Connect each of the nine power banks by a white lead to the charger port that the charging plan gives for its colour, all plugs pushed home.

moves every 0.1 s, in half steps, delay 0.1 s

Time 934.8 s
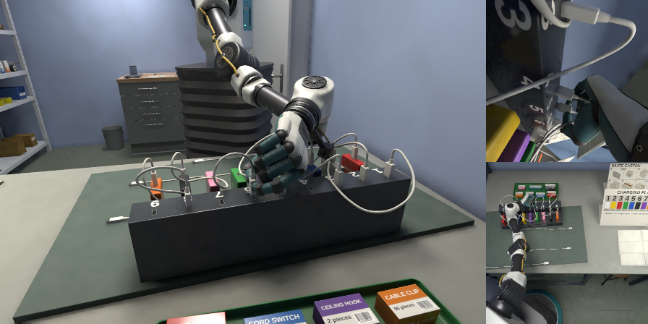C523 R497551351415547475527498404003t514534607i518559609m506546562r490543556l478542551e494513455

hold
hold
R499506508502498500500
R499508508502492500500
R499508508502486500500
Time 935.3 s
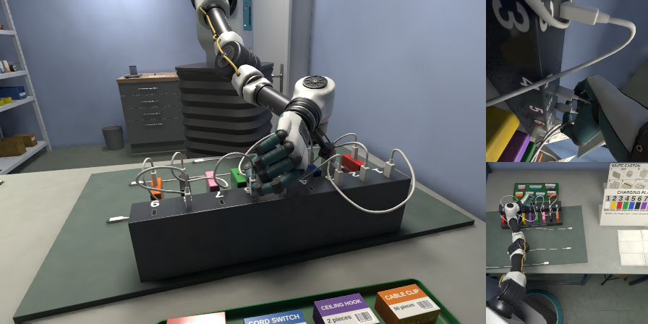C523 R497551351416547474529498404003t514534606i518560609m506546562r490543556l478542551e492514455

R499508508502484500500
R499506508502488500500
hold
R499508506
hold
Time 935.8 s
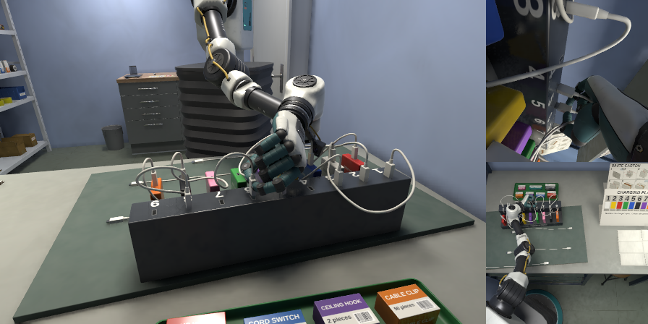C523 R497551351418547467536498407003t515534606i518560609m506546562r490543556l478542551e486518456

hold
hold
hold
R499508506500498502500
R499508506500496502500
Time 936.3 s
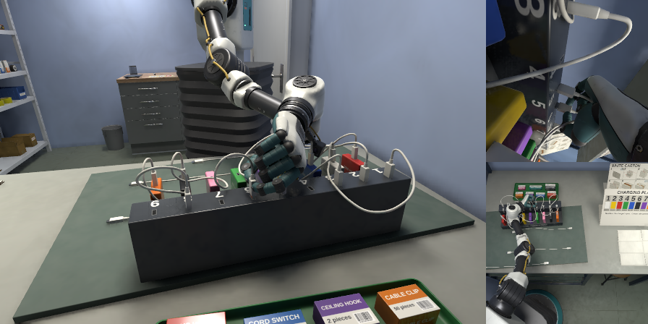C523 R497551351418547467537498407003t515534606i518560609m506546562r490543556l478542551e486518456

R499510506502496500500
R499508506502496500500
hold
R499510506
hold
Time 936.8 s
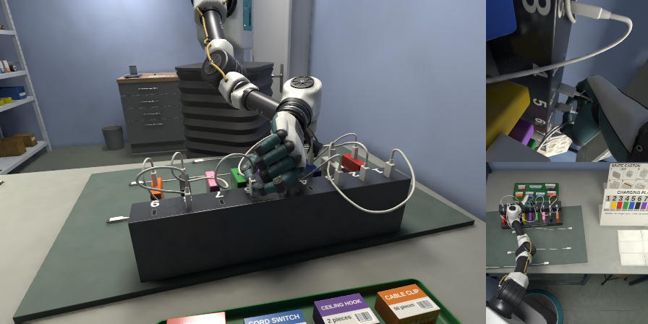C523 R497551351419547465539498408003t515534606i518560609m506546562r490543556l478542551e484519456

hold
R499498504
R499500506t506524484
R499502506t505518490i504482488m500499503r500499502l501500501
Rt503505496i501495495m500499506r500498506l501499503
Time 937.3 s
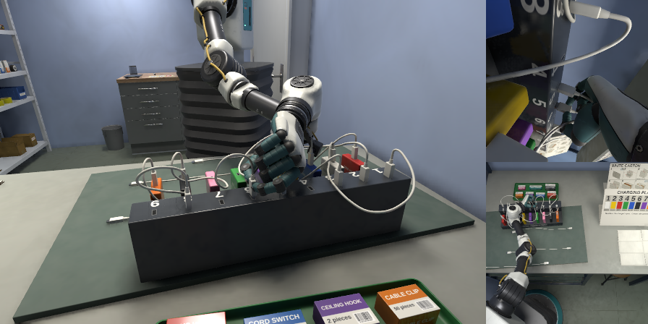C523 R497551351419547465539498408003t515534607i518559609m506545563r490543556l478542551e483519456

Rt502495501i499505499m500498509r500499506l501497506
Rt502493502i500506499m500501507r500498508l501498507
Rt501493503i499506500
Rt500497500m500500502
Ri500501500m500499503r500500502l500500501
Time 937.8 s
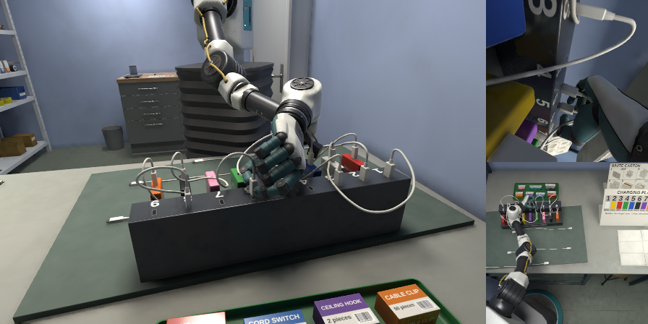C523 R497552351419547465539499408013t517527608i517566608m506545572r490540565l479539559e484519456

Rl500500501
Ri500499500
Rr500500501
hold
hold
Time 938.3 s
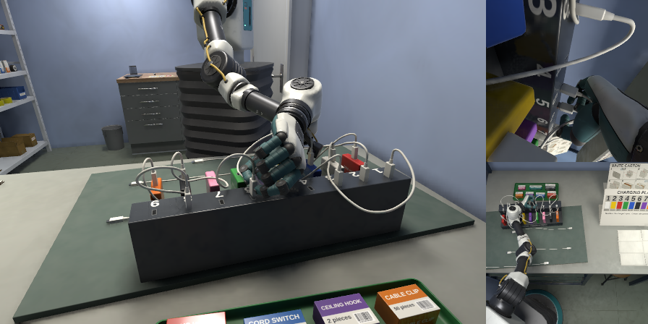C523 R498552351419547465539499408012t517528607i517566608m507544574r490540567l479539560e483519457

R499478504
R499462504498500500500
R496466499
R495484495r500500499
hold
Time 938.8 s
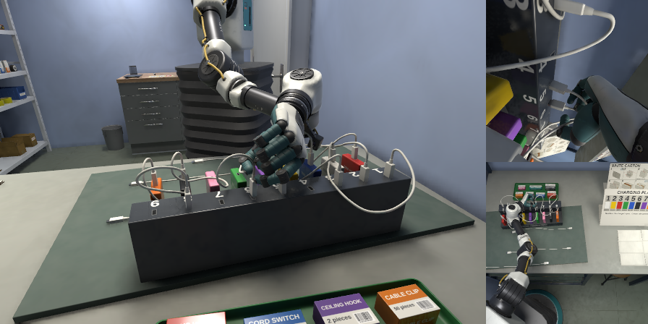C523 R497547350419547465539498408012t517528607i517566608m507544574r490540567l479539560e482518456

hold
Rm499500500
hold
hold
hold
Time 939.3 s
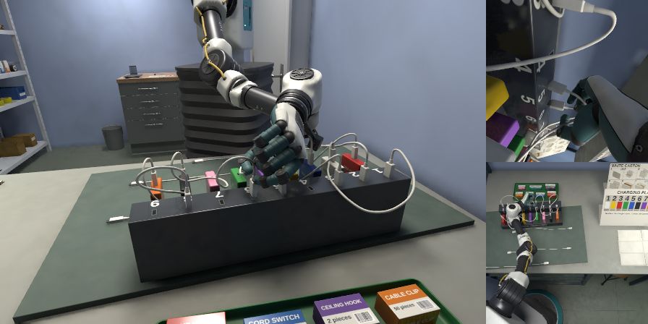C523 R497547350419547465539498408012t517528607i517566608m506544574r490540566l479539560e482518455

Rt500505499i500495500
hold
Rt500505500
Ri501495500
Ri500495500
Rt500497500i500495500
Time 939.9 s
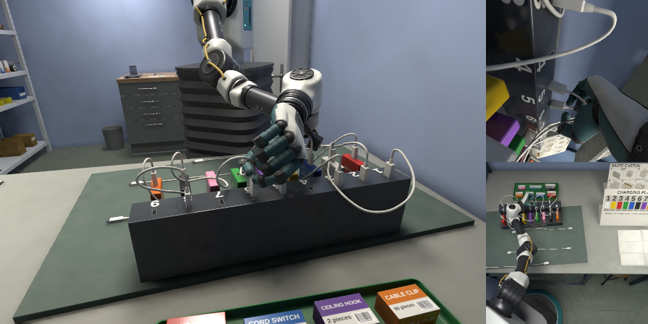C523 R497547350419547465539498408004t517533607i518560608m506544574r490540566l479539560e482518455

Rt500496500i500495500
Ri501495500
Ri501494500
Ri501494499
R499500504i501494499
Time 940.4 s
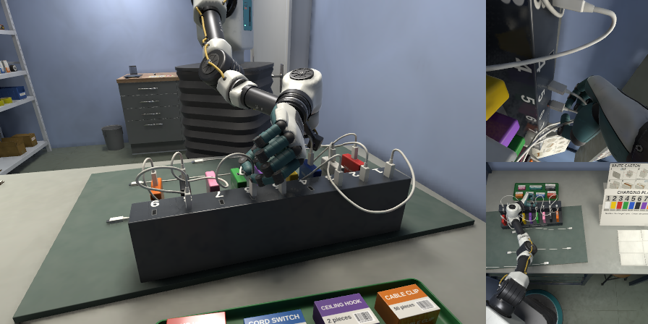C523 R497547350419547465539498408004t517530607i519553609m506544574r490540566l479539560e482518455

R499506504500500498500i500497499
R499512504t501503499i500497498m500500499l500500499
R497516506t501507498i501496497m501500497r500500497l500500497
R497522506t501508497i501494496l501500497
R497526506t500507497i501494497m500500497r500500497
